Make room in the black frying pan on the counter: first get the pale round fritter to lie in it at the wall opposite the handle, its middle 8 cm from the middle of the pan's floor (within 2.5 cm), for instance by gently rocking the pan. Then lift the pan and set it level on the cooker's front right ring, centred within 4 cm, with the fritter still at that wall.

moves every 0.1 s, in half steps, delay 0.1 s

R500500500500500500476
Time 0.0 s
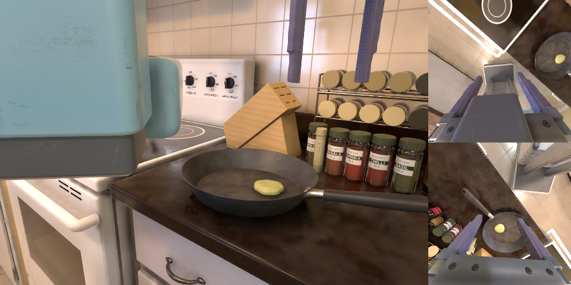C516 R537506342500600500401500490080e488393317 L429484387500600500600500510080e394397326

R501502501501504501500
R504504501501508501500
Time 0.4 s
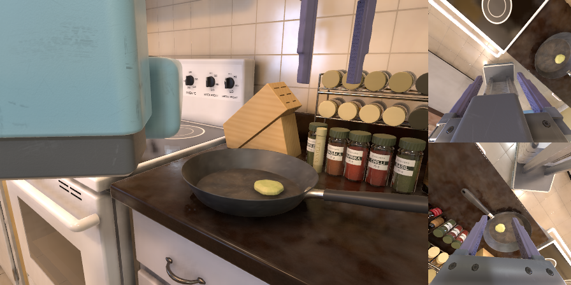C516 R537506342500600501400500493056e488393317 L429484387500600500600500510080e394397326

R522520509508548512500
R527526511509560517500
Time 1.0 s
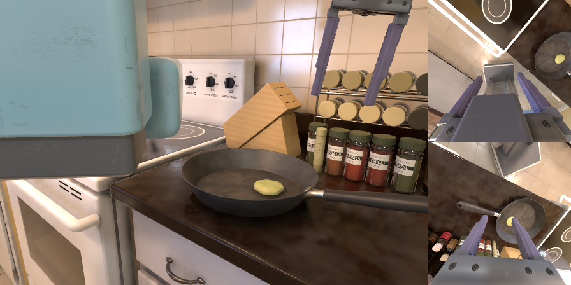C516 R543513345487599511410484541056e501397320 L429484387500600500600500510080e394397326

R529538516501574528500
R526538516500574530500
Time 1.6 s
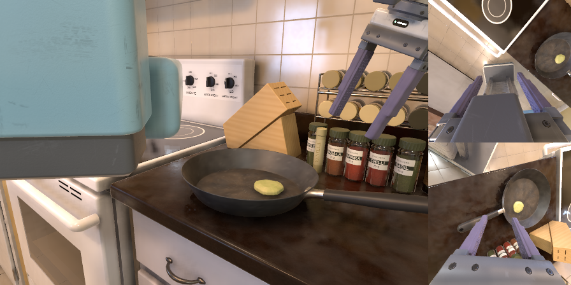C516 R550522348474594522455467583056e519407321 L429484387500600500600500510080e394397326

R515544516492568539500
R512544516489568539500
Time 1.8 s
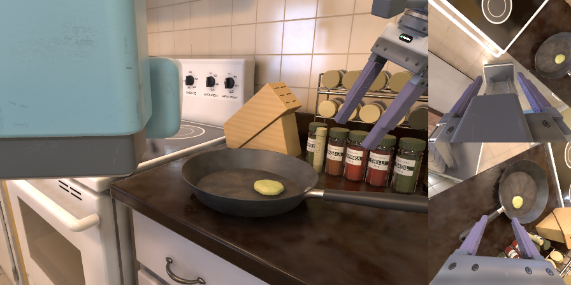C516 R551526350468590528482465592056e524412321 L429484387500600500600500510080e394397326

R506546517488566540500
R502546515486564542500
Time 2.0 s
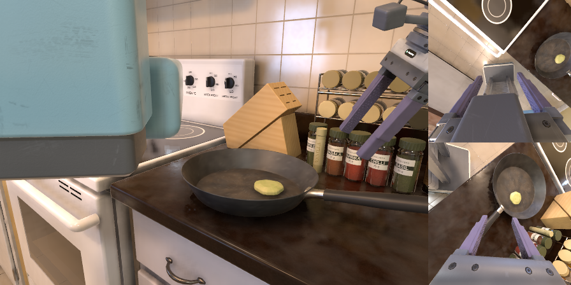C516 R552530352463587532505467594056e530416321 L429484387500600500600500510080e394397326

R499546516485562543500
R496546516484560545500
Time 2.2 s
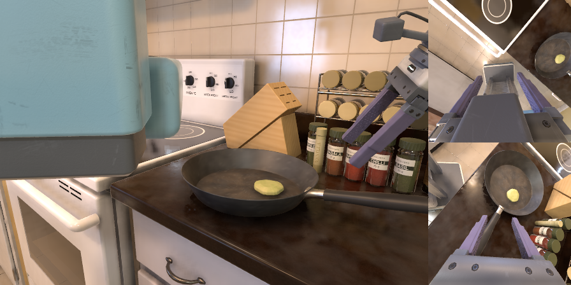C516 R553534353459584536527473593056e534421321 L429484387500600500600500510080e394397326

R494542513482556543500
R492538512483548539500
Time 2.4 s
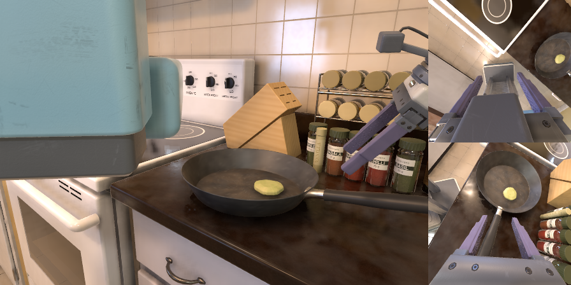C516 R552538354454580540546483587056e538427321 L429484387500600500600500510080e394397326

R493528507487536529500
R495520506491526522500
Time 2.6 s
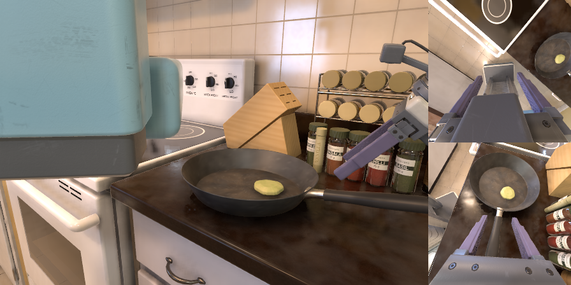C516 R552541355451576542559493581056e541431321 L429484387500600500600500510080e394397326

hold
R499504501497508506500
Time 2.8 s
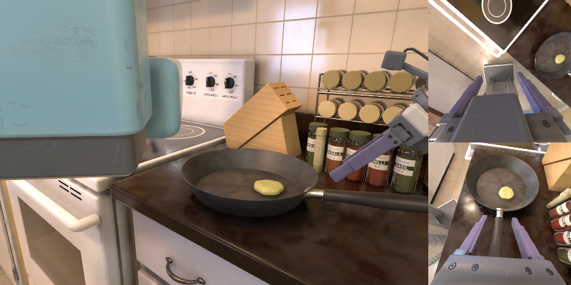C516 R551543356450574544565499576056e543434321 L429484387500600500600500510080e394397326

hold
hold
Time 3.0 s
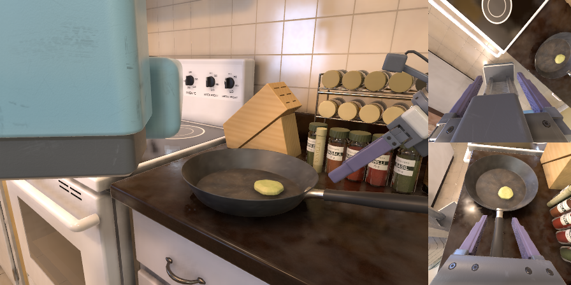C516 R551543356450574545566500575056e543435321 L429484387500600500600500510080e394397326

R500500500
hold
R499502501
R496514504
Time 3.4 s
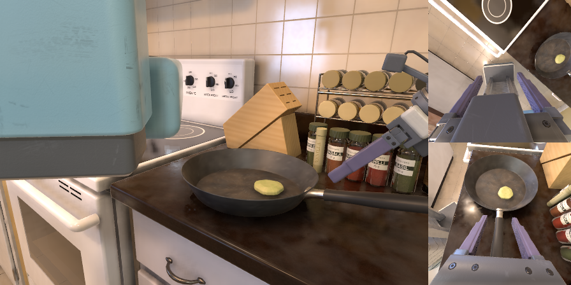C516 R551543356450574545566500575056e543435321 L429484387500600500600500510080e395397326

R492526509
R488544510
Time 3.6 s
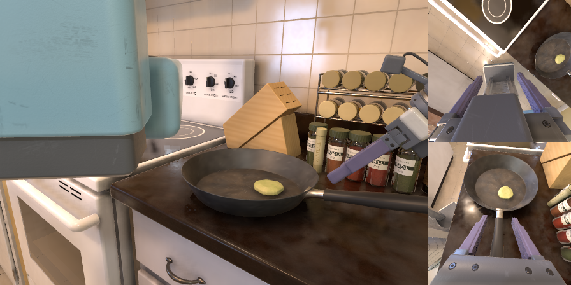C516 R551544356450574545566500575056e543435321 L429484387500600500600500510080e395397326

R485554513
R485558513
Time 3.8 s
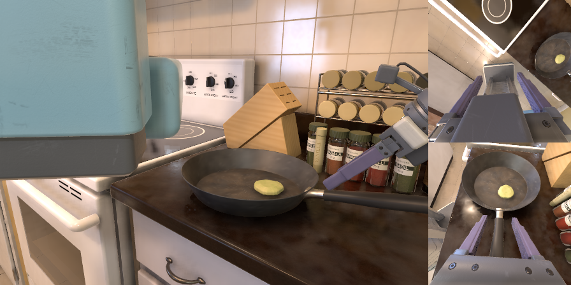C516 R550547357450574545566500575056e544437322 L429484387500600500600500510080e395397326

R485552513
R489540509
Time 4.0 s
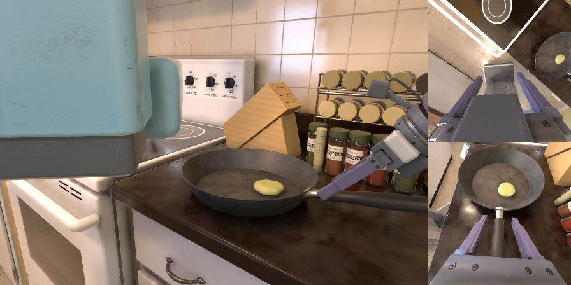C516 R549553359449574545566500575056e546441323 L429484387500600500600500510080e394397326

R493526507
hold
